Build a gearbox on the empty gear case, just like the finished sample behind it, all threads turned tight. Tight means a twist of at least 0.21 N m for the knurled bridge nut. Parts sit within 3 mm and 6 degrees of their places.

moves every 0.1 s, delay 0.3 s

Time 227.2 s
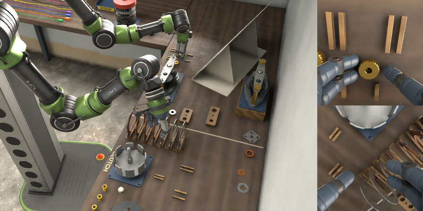C546 R494720432500600500451500587042t500470646i512529646m488529646e413712445 L527755586499600497537503593030t500525645i512478647m488478647e435707560

Lt500496500i500505500m500505500
Lt500499499i500502499m500502499
Lt500493498i500505498m500505498
Lt500488495i500508496m500509496
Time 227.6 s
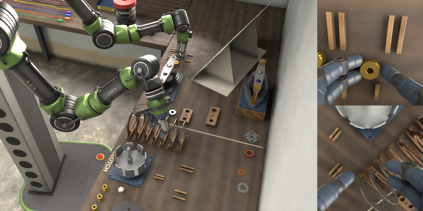C546 R494719432500600500451500587042t500470646i512529646m488529646e413712445 L527755586499600497537503593022t500522645i512482647m488482647e435707560

Lt500486495i500510496m500510496
L499496500
L499491500
L499482499
L499473499
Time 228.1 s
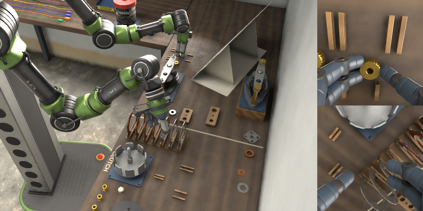C546 R494720432500600500451500587042t500470646i512529646m488529646e413712445 L527755586499600497537504593019t500520644i512484646m488484646e435707560

L498463495500501500500
L497454490500502500500
L493450480500504500500
L490449470500506500500
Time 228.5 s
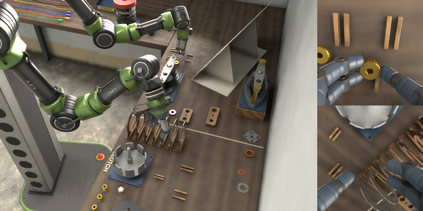C546 R494719432500600500451500587042t500470646i512529646m488529646e413712445 L527748585499600497538503593019t500520644i512484646m488484646e436707560

L487454460500509501500
L484460452499511501500
L482468447499512501500
L481474443499513500500
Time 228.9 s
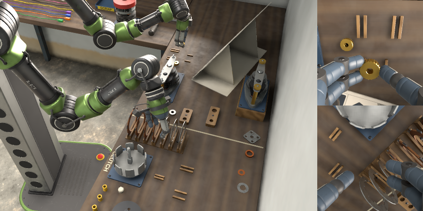C546 R494719432500600500451500587042t500470646i512529646m488529646e413712445 L524731577499600497543503590019t500520644i512484646m488484646e437707557

L481480441499514500500
L481484440499515500500
L480488439499516501500
L480491438500516501500
